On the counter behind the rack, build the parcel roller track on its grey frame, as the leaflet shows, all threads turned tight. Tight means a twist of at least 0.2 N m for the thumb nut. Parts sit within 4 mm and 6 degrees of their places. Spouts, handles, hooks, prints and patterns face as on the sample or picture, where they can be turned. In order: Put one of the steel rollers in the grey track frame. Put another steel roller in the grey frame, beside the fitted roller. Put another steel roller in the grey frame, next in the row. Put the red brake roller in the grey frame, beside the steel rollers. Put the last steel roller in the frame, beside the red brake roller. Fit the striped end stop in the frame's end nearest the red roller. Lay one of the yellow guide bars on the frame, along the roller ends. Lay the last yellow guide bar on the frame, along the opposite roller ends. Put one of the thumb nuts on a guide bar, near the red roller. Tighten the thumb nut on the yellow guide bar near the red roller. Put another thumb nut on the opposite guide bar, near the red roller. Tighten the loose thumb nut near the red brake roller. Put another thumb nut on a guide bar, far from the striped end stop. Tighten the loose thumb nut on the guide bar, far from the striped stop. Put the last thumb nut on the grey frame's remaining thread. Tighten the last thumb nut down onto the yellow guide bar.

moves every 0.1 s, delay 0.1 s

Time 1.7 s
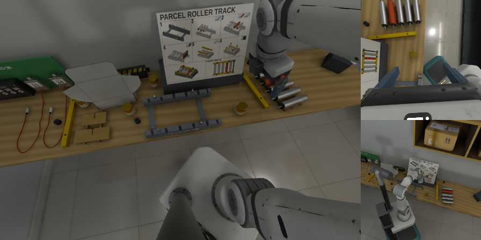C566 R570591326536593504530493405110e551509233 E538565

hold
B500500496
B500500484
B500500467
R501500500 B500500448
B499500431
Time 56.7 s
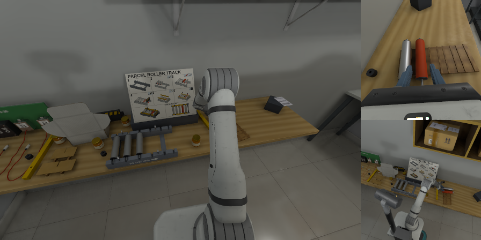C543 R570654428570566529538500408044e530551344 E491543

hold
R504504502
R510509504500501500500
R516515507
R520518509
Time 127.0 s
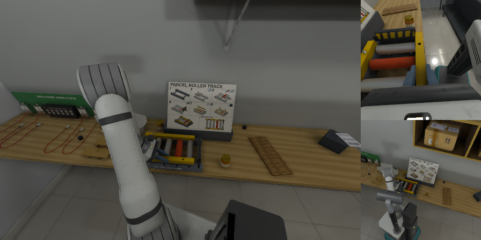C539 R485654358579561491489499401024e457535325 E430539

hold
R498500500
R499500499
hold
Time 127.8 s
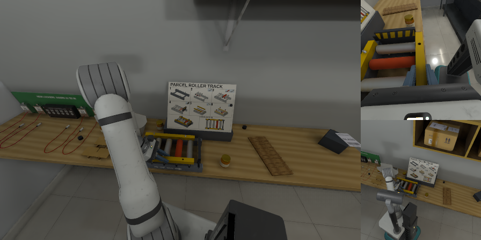C539 R485655358579561492490500401024e457535325 E430539

hold
R500499501
R499500501
R499501500
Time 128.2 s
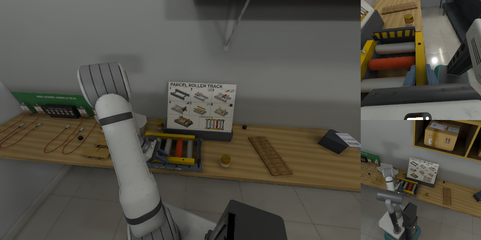C539 R486655358578562492490500401024e457535325 E430539

hold
hold
hold
R500504500
R500508500
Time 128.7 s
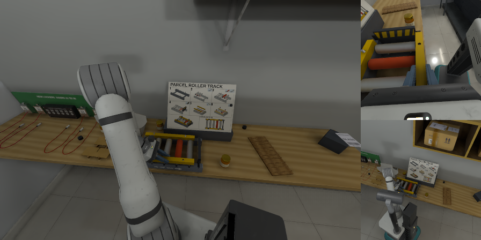C539 R485655358578562492490500401024e457535325 E430539

R500508500
R500505500
R500502500
hold
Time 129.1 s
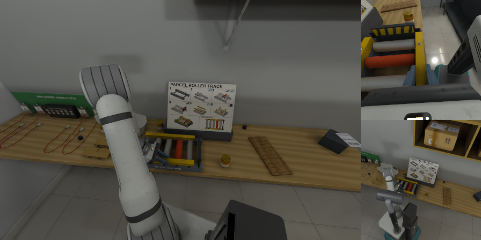C539 R485658358578561492490500401024e455537328 E430539

hold
R500500500500500500514
hold
hold
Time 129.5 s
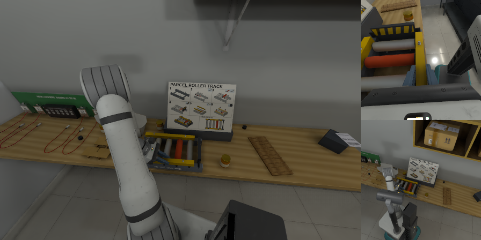C539 R485659358579561492490500401029e455537328 E430539

hold
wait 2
R500492500500500500507
R499484501
R494474503500499501500
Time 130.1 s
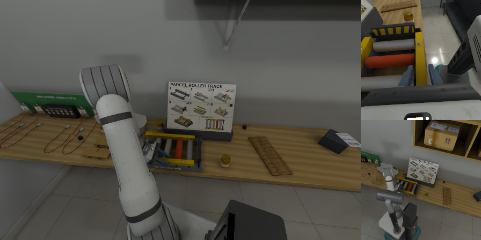C539 R485657358579561492490500401038e456536327 E430539

R485469507500498501500
R470475514500495502500
R457486520499492503500
R451494524499490505500
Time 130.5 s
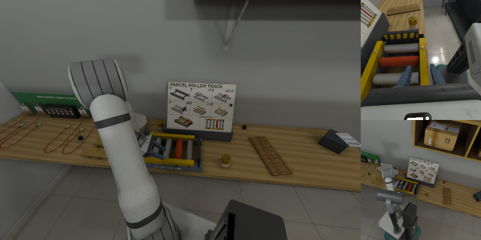C539 R478646362577563495494500400045e457531319 E430539

R450498524499490507500
R449499524498491510500
R448501524498491514500
R447505524497491520500
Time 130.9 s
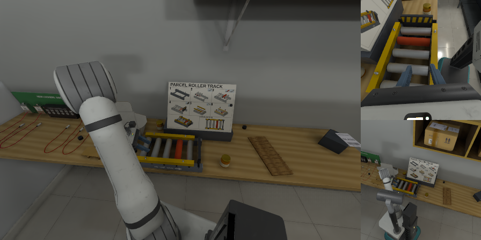C539 R456644372570571504508498400045e450533318 E430539

R448508522495490525500
R455515520494491528500
R464522517493492529500
R479528514494492528500
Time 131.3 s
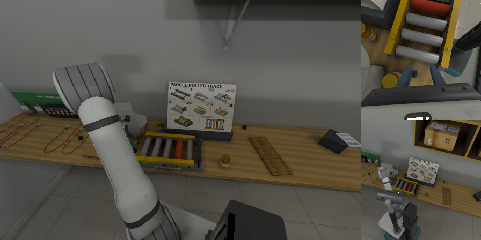C539 R434648381542591506523496403045e450534319 E430539

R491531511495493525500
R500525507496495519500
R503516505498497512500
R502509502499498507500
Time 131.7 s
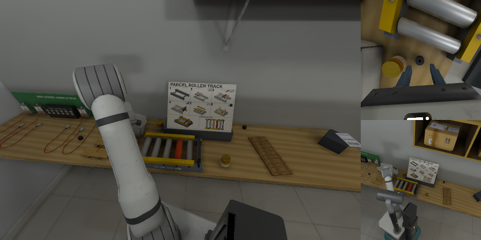C539 R428660386507600501534499406045e454536326 E430539

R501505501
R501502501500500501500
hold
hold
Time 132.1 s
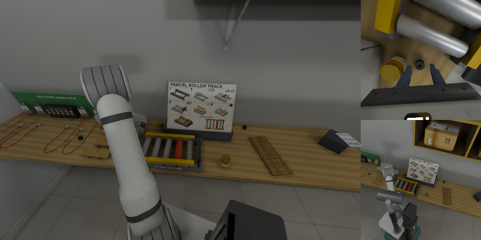C539 R429663387500600500535500406045e456537328 E430539

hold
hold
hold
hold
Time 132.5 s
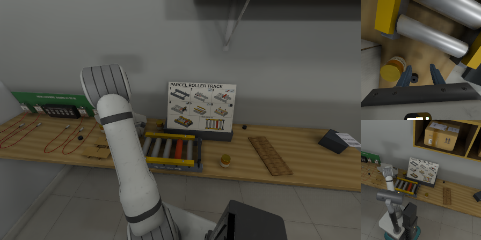C539 R429663387500600500535500406045e456537328 E430539

R498498496501499498500
R495496492502497494500
R491495489504495489500
R486496489505493487500
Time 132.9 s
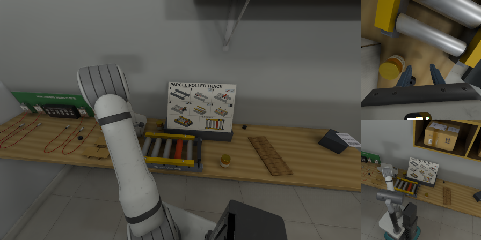C539 R428662385504600502537500407045e455536326 E430539

R475499498504490490500
R466502508501487496500
R468504513497489504500
R476503512494493511500
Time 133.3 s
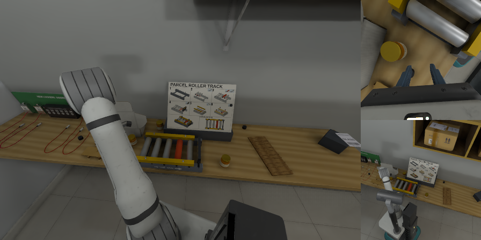C539 R418661385517598509551499414045e446538324 E430539

R484502509494496511500
R490502506495497508500
R493501504497498506500
R497500502
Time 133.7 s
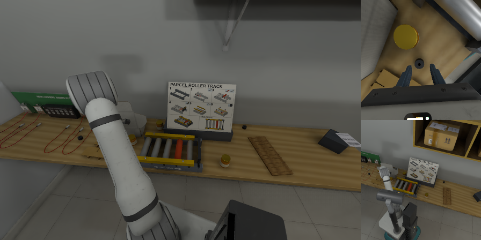C539 R410663389503600501558499418045e445541329 E430539

hold
R499500500
hold
hold
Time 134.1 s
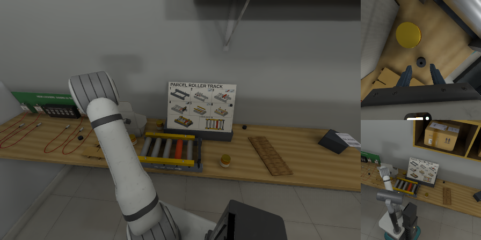C539 R409663389500600500558500419045e446542329 E430539

R500504500500502501500
R500508500500506501500
R501510500500510500500
R500509499499512500500
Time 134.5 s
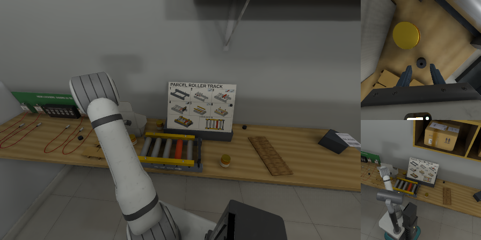C539 R409665389500600500553500415045e445542330 E430539

R500511499500513500500
R500513499500512500500
R500513499500507500500
R500512500
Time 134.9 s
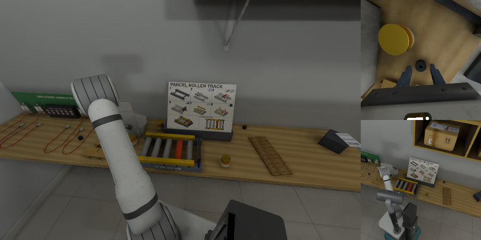C539 R409670389500600500537500407045e444545332 E430539

R500509500
R500506500
hold
hold
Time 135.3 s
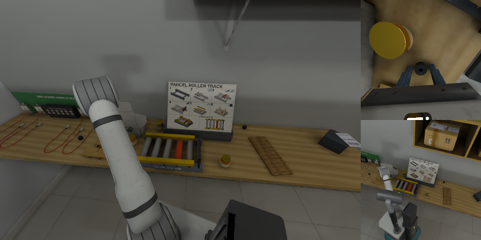C539 R409674389500600500536500407045e443547334 E430539

hold
R500500500500500500460
R500500500500500500460
R500500500500500500460
R501499500500500500463
hold
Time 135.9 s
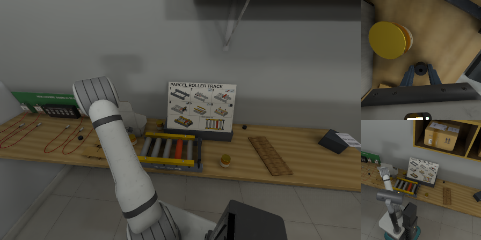C539 R409674389500600500536500407029e443547334 E430539

hold
hold
hold
R500492500
R501483499
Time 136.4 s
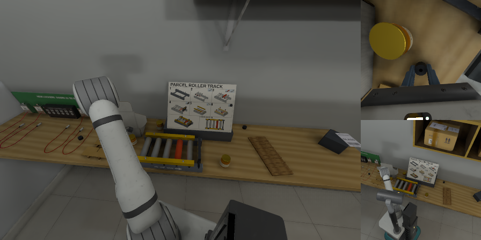C539 R409674389500600500536500407028e443547334 E430539

R505472495500498500500
R512463491500496500500
R524461486500494501500
R534463482499491501500
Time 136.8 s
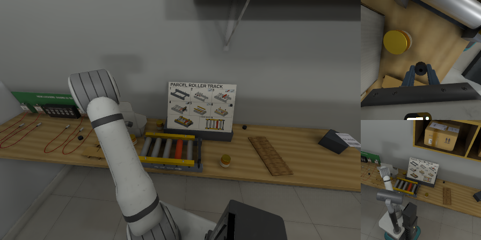C539 R413660386500600501540501409028e447540328 E430539

R541468482499490500500
R545473484499490500500
R548478485500490500500
R551483485500490499500
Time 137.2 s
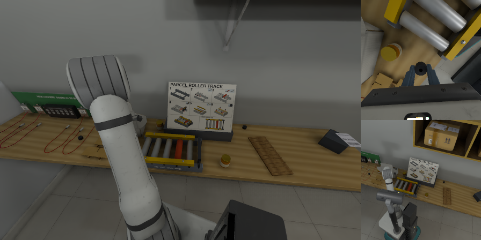C539 R431647379498600499553501415028e461529315 E430539

R552489484500491499500
R552493484500491499500
R553496485500491499500
R554497485499490499500
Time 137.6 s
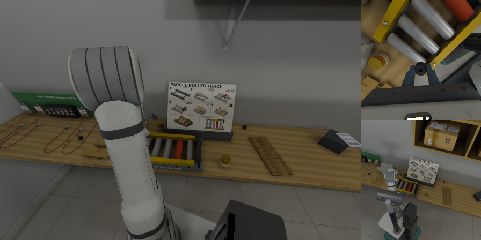C539 R453642372498600500565501424028e472523304 E430539

R554497484499490499500
R554497484500491499500
R553498484501491499500
R553498484500491498500
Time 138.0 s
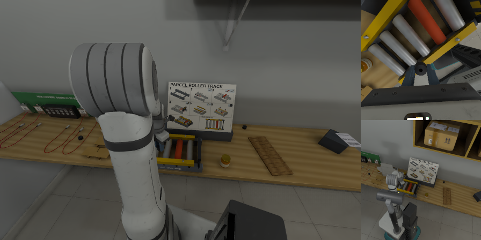C539 R477641364498600499575501434028e479520296 E430539

R551498485500491498500
R548498486500491499500
R539499488500493499500
R528499492500495499500
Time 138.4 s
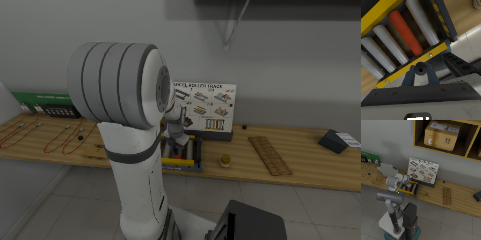C539 R498640358499600500583501445028e484519290 E430539

R517499496500497499500
R509499498
hold
hold
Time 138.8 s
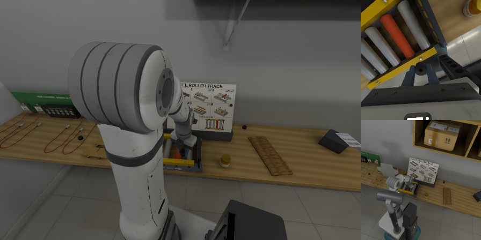C539 R505640355500600500585500448028e485519288 E430539

hold
R500507500
R500516500
R500524501
R500527501
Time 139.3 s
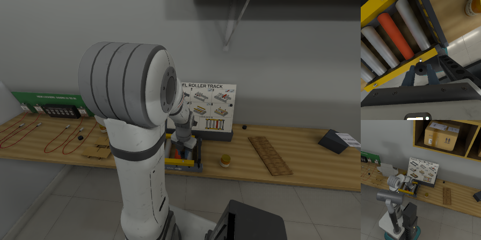C539 R505644356500600500585500448028e486519291 E430539

R500523501
R500516500
R500510500
R500506500500503500500
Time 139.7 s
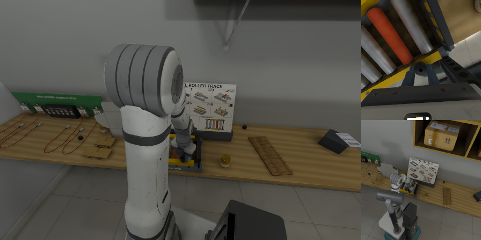C539 R505654356500600500585500448028e488521300 E430539

R500503500500522500500
R500501501501543500500
R500501501500553500500
R501501500500555500500
